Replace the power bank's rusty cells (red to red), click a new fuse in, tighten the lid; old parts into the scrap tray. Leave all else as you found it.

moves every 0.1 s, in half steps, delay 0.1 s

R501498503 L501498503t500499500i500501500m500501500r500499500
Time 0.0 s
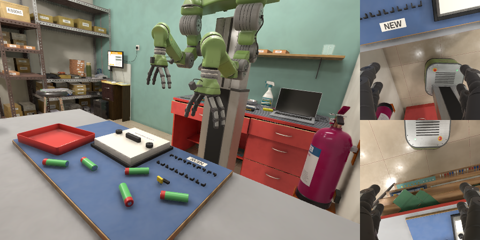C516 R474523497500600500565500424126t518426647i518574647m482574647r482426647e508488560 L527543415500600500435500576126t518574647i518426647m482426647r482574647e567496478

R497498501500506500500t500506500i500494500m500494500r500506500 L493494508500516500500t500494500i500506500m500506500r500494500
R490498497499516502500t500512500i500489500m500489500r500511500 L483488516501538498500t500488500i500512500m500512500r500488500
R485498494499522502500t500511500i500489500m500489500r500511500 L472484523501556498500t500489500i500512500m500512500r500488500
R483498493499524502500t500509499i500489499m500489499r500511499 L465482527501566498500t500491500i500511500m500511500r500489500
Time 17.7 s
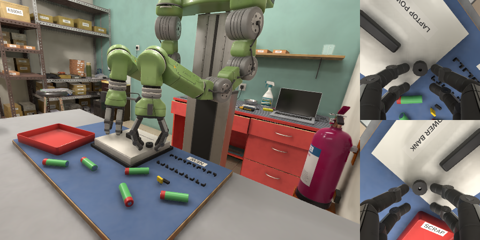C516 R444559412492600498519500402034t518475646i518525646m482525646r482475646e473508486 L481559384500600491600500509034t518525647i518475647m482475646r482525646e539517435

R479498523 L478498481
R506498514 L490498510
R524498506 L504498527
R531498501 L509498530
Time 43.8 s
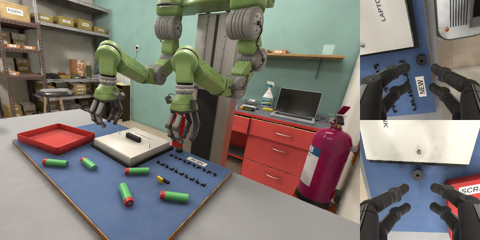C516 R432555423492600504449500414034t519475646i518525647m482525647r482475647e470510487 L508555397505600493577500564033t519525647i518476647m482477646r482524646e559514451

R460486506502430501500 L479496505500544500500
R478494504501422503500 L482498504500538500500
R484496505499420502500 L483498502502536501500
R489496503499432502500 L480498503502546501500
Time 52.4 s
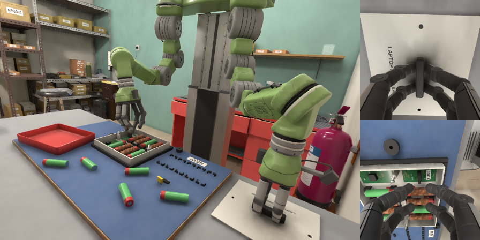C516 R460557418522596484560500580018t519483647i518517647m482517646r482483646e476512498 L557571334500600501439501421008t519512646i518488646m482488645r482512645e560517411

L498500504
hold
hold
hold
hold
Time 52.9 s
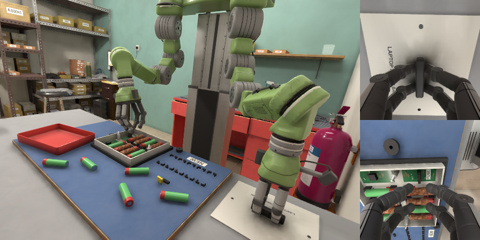C516 R460557418522596484560500580018t519483647i518517647m482517646r482483646e476511498 L557571334500600500439500421008t519512646i518488646m482488645r482512645e560518411

R498500504 L499496502
L498496504
hold
hold
hold
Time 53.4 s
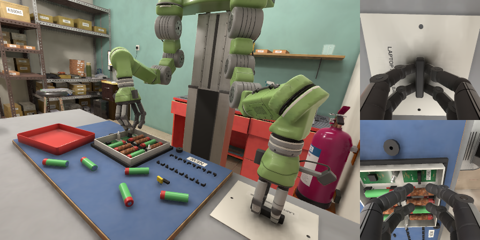C516 R460557418522596484560500580018t519483647i518517647m482517646r482483646e476511498 L557571335500600500439500421008t519512646i518488646m482488645r482512645e560518411

R498510504 Lt500489495i500516493m500515494r500485494
R498522504 L499496502t500499500i500501500m500501500r500499500
R499526502 L499490502t500501500i500499500m500499500r500501500
R499524502 L499482502t500501500i500499500m500499500r500501500
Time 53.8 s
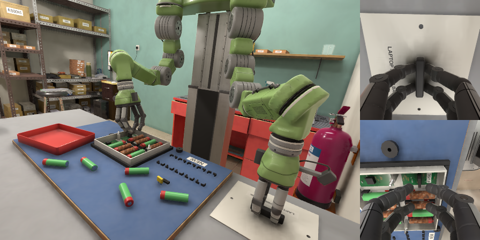C516 R460560418522596484560500580018t519483647i518517647m482517646r482483646e476512498 L556571335500600500439500421010t519513646i518487647m482487646r482513646e560518411

R500516504 L499472502t500502499i500499499m500499499r500501499
R500510504 L501466503t500502499i500498499m500498499r500502499
L500476504t500509500i500491500m500491500r500509500
L500490504
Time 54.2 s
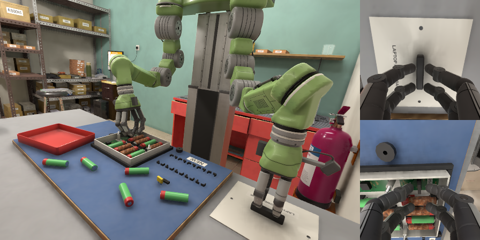C516 R460564418522596484560500580018t519483647i518517647m482517646r482483646e476514499 L557565334500600500439500421015t519515646i518485646m482485645r482515645e560516411

Lt500507501m500493501
hold
Rt500504500i500497500m500498500r500502500
Rt500506500i500495500m500496500r500504500 Lm500499500r500501500
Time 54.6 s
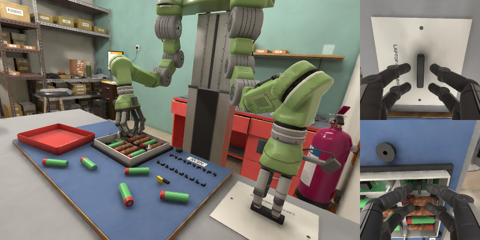C516 R460564418522596484560500580018t519483647i518517647m482517646r482483646e476514499 L556565335500600500439500421031t519523647i518477647m482477646r482523646e560515410

hold
Rt500506500i500495500m500496500r500504500
Rt500506500i500495500m500496500r500504500
Rt499506500i500495500m500496500r500504500 L499498502
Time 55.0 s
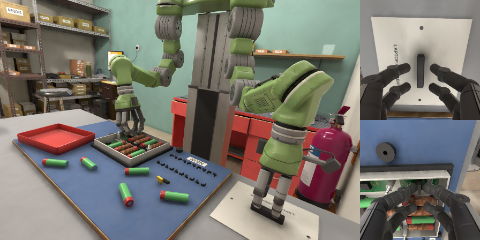C516 R460564418522596484560500580007t519489647i518512647m482513646r482486646e476514499 L557565335500600500439500421031t519524647i518476647m482476646r482524646e560515410

Rt499500499i500495500m500496500r500504500
R501500503i500499500m500495500r500505500
hold
Rm500495500r500505500
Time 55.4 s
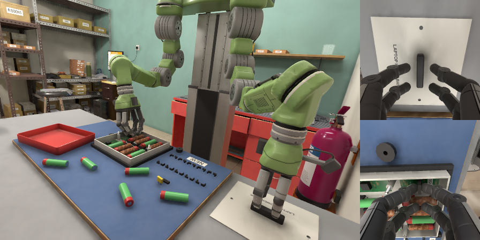C516 R460564418522596484560500580004t518490647i518509647m482508646r482492646e476514499 L556565334500600500439500421031t519524647i518476647m482476646r482524646e560515410

Rt500510496i500485493m500488494r500512494
Rt500527485i500462475m500466476r500534476
Rt500539471i500449452m500453453r500547453
Rt500541466i500448445m500451447r500549447
Rm500451449r500549449 L501494503
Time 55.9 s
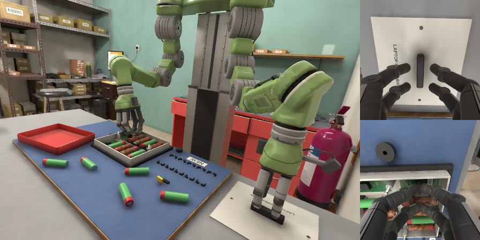C516 R460564418522596484560500580000t518492646i518507646m482505645r482495645e476514499 L556565334500600500439500421031t519524647i518476647m482476646r482524646e560515410

R501498503503500504500i500448446 L500472504
R501498503506500510500t501539468 L497450505
R502498501508500511500 L483444514
R502498501508500511500 L472454523
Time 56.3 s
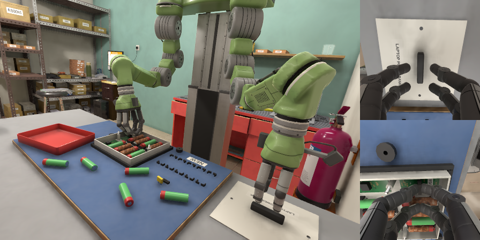C516 R460564418519597486560500580000t518493645i518507646m482504644r482496644e477513498 L556560335500600500439500421031t519524647i518476647m482476646r482524646e560514410

R501500503508500511500 L463472530
R499500502508500511500 L463488530
R499500502505500507500 L478498520
L492500507
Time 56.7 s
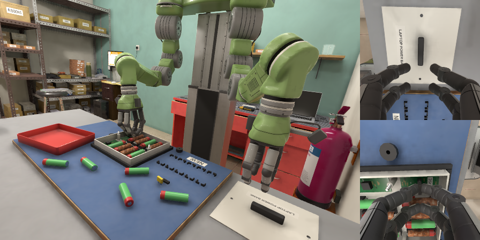C516 R460564418511599491560500580000t519493645i518507646m482504644r482496644e477512496 L549553340500600500439500421031t519524647i518476647m482476646r482524646e557512414

R498502504
hold
hold
R498498504
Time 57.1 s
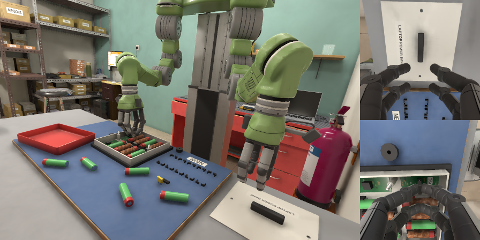C516 R460564418510599492560500580000t519493645i518507646m482504644r482496644e477512496 L548554341500600500439500421031t519524647i518476647m482476646r482524646e557512414

R498492504
R499484502
R501476503
R503464504499500497500
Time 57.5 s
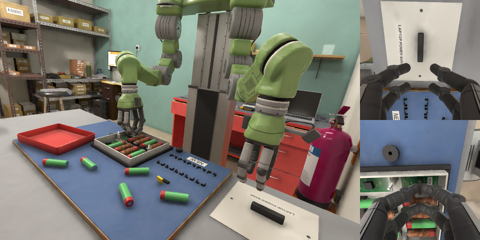C516 R460563418510599492560500580000t519493645i518507646m482504644r482496644e477511495 L548553341500600500439500421031t519524647i518476647m482476646r482524646e557512414

R501456503497500496500
R499464502497500494500
R499476502497500494500
R499488502497500496500
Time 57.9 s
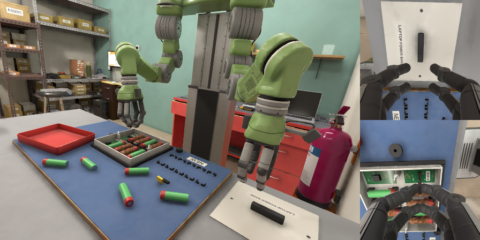C516 R460554418512599491560500580000t519493645i518507646m482504644r482496644e476509495 L548553341500600500439500421031t519524647i518476647m482476646r482524646e557512414

hold
hold
R472496494
R440492481
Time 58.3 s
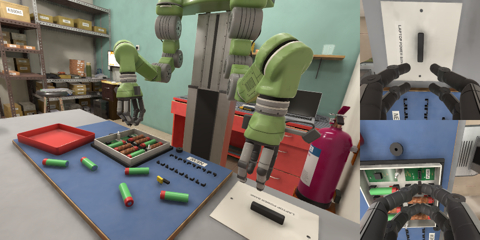C516 R460553418514598490560500580000t519493645i518507646m482504644r482496644e476508495 L548553341500600500439500421031t519524647i518476647m482476646r482524646e557512414

R415494472
R402498467
R395498466t499538469i500447445
R394498468
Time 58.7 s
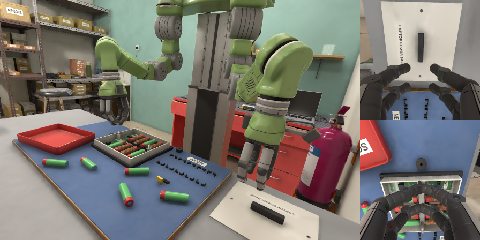C516 R444552412515598490560499580000t519493645i518507646m482504644r482496644e469505486 L548553340500600500439500421031t519524647i518476647m482476646r482524646e557512414

R396500469
R402504470
R425524475
R451546485
